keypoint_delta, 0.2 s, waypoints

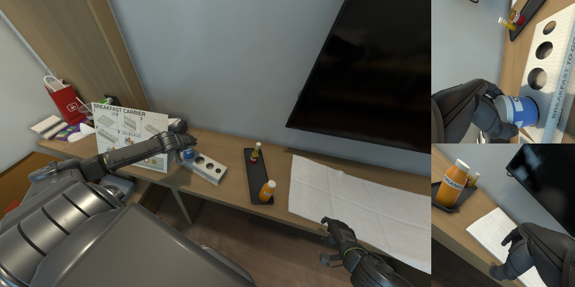R 377 578 112, 7 98 19, 35 -20 91, 27, tips 12 12 105, 12 67 106, 5 37 62, -8 34 55, -18 33 50. L -143 554 475, -28 88 37, -79 0 -61, 52, tips 13 -7 104, 18 -72 105, 3 -72 105, -11 -68 103, -23 -68 92. Base. Camera 657, 0 74 67, 100 0 0

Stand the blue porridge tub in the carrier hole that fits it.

R500500500498501496502499504t500500500m500500499r500500499l500500500 L500506501512501507489502488t501480497i500513499m500507499r500502499l500499500 B500500500
